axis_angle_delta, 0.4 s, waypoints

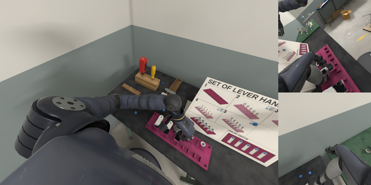R 617 -613 1128, 38 57 -73, 70 -69 -17, 96, tips 15 -12 123, 21 106 124, 4 106 125, -13 107 122, -28 104 102. L 334 -57 938, 0 -1 -100, 5 100 -1, 21, tips 15 -29 124, 23 -65 125, 6 -64 126, -10 -43 56, -22 -42 51. Base. Head 35 52. Camera 112 43 1458, 50 35 -79, 57 -82 0

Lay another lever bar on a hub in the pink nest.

right position: 0.0 0.0 0.0; index: 0.0 0.0 0.0; ring: 0.0 0.0 0.0
left position: 0.0 0.0 -0.6; rotation: 0.23 0.07 -0.97 0.4; gripper: 0.6; thumb: 0.2 -2.1 -0.7; index: -0.1 1.0 -0.3; middle: -0.1 1.0 -0.4; ring: 0.0 0.1 0.0; little: 0.0 0.0 0.0
base: 0.0 0.0 0.0
